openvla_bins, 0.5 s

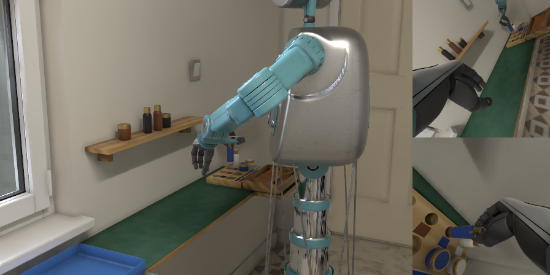R 109 28 2349, 24 84 49, -79 -12 59, 15, tips 16 31 124, 21 60 125, 4 63 126. L -15 98 1604, -9 89 44, 36 44 -82, 26, tips 15 -27 124, 21 -67 125, 4 -68 125. Base. Camera 678, -1 -98 -21

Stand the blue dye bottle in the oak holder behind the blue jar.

129 146 137 129 132 128 1 128 128 128 128 128 128 128 128 128 128 128 128 128 128 128 70 128 128 128 128 128 128 128 128 128 128 128 128
